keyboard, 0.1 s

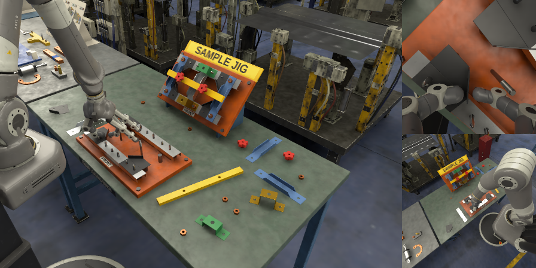R -357 755 985, 4 100 5, 100 -4 1, 12, tips 0 -20 157, 30 117 164, 0 16 160, -30 116 164. Base. Camera 812, 1 60 80, 100 -1 0

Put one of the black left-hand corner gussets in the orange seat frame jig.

> r8 z3
